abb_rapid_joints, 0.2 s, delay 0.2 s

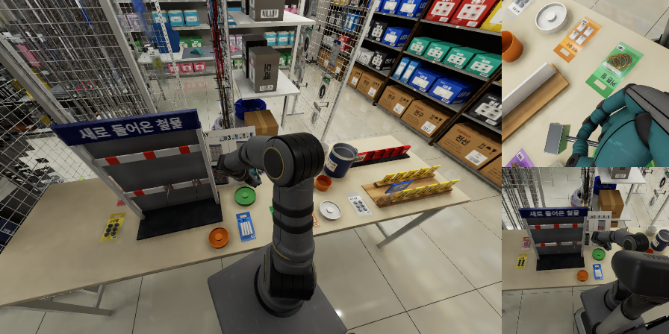R joints 32 23 36 120 -61 59 -119, 441 -135 178, 61 -60 -52, -73 -16 -67, 0, tips 14 30 90, 17 42 91, 6 37 54. Torso joints 572. Base. Camera 10 122 764, 61 -32 -73, -46 -89 0
MoveAbsJ [31.8,22.6,35.7,119.6,-60.5,58.8,-119.2], vmax, fine, tool0;
g_MoveTo 0.0;
Set_thumb [14.4,29.8,89.9];
Set_index [16.6,42.3,91.3];
Set_middle [5.5,36.9,54.4];
Set_torso [571.8];
Set_base [0.0,0.0,0.0];

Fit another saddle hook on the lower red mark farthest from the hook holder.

MoveAbsJ [23.9,10.5,47.3,125.6,-51.1,60.8,-125.9], vmax, fine, tool0;
g_MoveTo 0.1;
Set_thumb [15.7,33.6,88.5];
Set_index [17.0,39.6,89.6];
Set_middle [5.5,36.9,54.3];
Set_base [0.0,-0.1,0.0];
